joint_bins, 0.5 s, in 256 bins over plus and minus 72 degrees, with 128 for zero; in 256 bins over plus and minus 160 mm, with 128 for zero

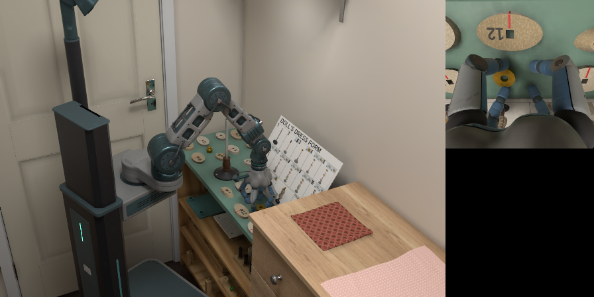R joints 92 -67 34 115 1 31 -50, 374 -319 18, 0 -1 -100, 91 42 -1, 56, tips 0 -40 158, 36 0 157, 0 36 157, -41 0 158. Torso joints 559. Base. Camera -999 -1467 1300, 62 60 -50, 70 -71 0

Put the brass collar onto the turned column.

129 123 114 129 128 140 133 40 128 136 124 117 128 124 128 117 124 140 128 124 127 128 128 128
